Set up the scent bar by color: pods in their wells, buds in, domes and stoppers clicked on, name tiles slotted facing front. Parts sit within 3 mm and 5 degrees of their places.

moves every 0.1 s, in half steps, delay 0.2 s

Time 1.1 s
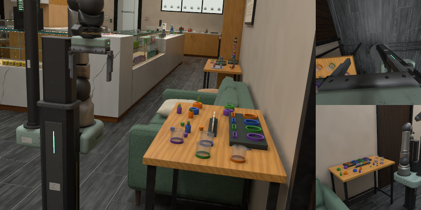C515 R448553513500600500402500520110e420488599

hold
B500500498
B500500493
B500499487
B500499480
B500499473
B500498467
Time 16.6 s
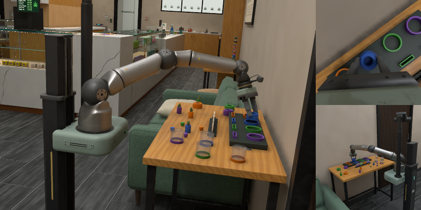C515 R619608635531591471432500427051e511549650

hold
R500510500
R501518498
R502520501
R500518500
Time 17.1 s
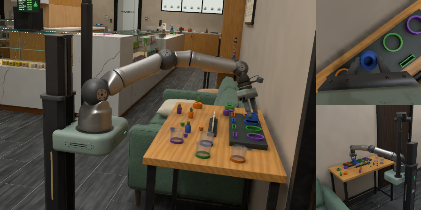C515 R619610635531591471432500427051e511550650

R500516500
R500514500
R500510500
hold
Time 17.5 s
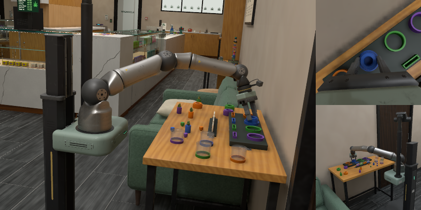C515 R619614635531591471432500427051e511552651

hold
R500502500500500500521
hold
hold
hold
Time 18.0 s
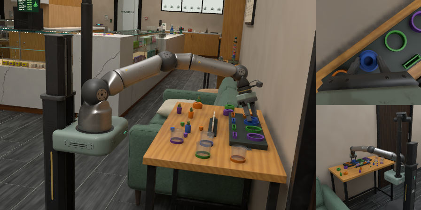C515 R619614635531591471432500427070e511552651

R500490500
R501474503
R497462522499494497500
R494462554496484495500
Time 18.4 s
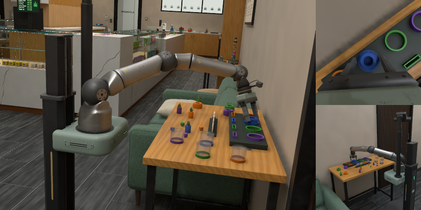C515 R619614635531591471432500427072e511552651

R491470581493476493500
R491484595492472490500
R490488600493470488500
R490490603493470488500
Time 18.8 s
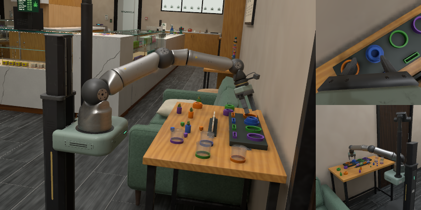C515 R618606649538588473442500418072e504548658

R489492601493470488500
R489492604495470489500
R490490603496470488500
R490490603497470486500
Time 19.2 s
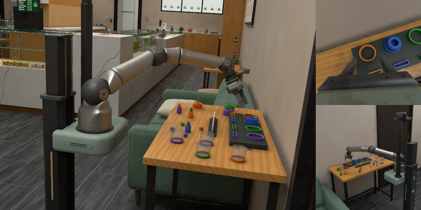C515 R616604671552583479463500407072e496548666

R487492605497470486500
R487492605499468487500
R488492603499470487500
R490490600499472487500
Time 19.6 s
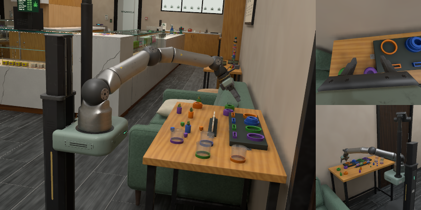C515 R613602695563577490485500401072e490549671

R490502585500476490500
R494520554500484493500
R497530529501490496500
R499528512
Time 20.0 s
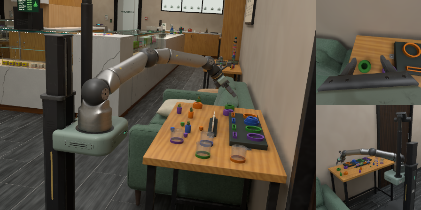C515 R611601713570572502503500400072e489552674

R500516500
R500508500
hold
R500500500
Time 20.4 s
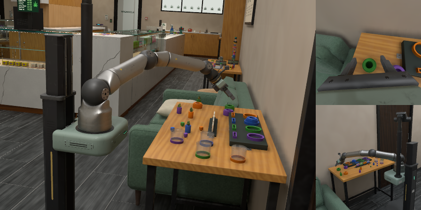C515 R611606717571570505507500400072e488554675

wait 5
R501500498
hold
hold
hold
R500514500
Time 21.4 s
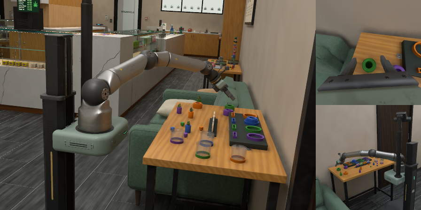C515 R611607717571570505507500400072e488555675

R500530500
R500546500
R500554500
R500544500
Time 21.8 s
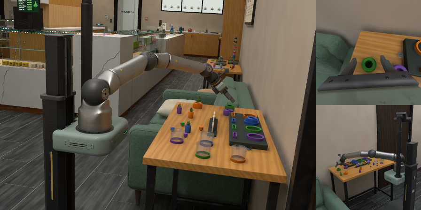C515 R611612717571570505507500400072e489557676

R500528500
R500512500
R500504500
hold
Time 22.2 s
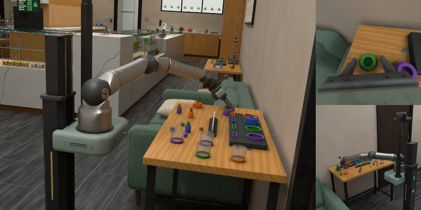C515 R611620717571570505507500400072e489560676

hold
R500500500500500500473
hold
hold
hold
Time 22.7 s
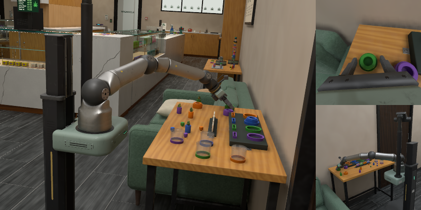C515 R611620717571570505507500400054e489560676

R500496500
R500482500
R501464496
R501442477500504500500
R503432453500508500500
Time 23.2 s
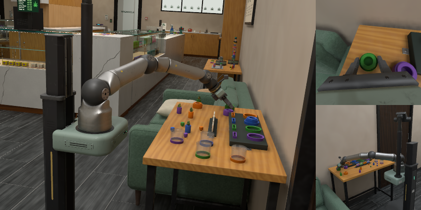C515 R611617716571570505507500400054e489558676

R504448427500510500500
R504474406500512500500
R505488397499516502500e486462488
R503492396499516502500e492470490
